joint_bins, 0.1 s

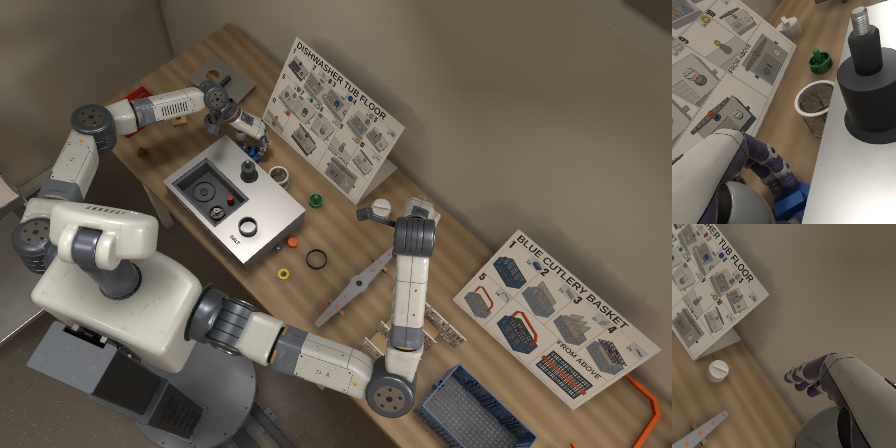R joints 6 89 40 108 92 -99 17, 404 -476 385, 0 0 -100, 100 0 0, 96, tips 15 -12 123, 21 106 124, 4 106 125, -13 107 122, -28 104 102. L joints 80 20 -93 60 116 -55 -43, 636 25 40, -13 -4 -99, -29 96 0, 25, tips 15 -27 125, 23 -67 125, 6 -67 125, -10 -40 66, -22 -40 59. Torso joints 707. Base. Camera -141 -440 1478, 41 9 -91, 37 -92 8

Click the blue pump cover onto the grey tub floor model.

128 128 128 128 128 128 128 255 128 128 128 128 128 128 128 128 128 128 128 128 128 128 128 128 128 128 128 128 128 128 45 128 123 128 128 132 127 128 132 128 128 128 128 128 128 128 128 128 128 128
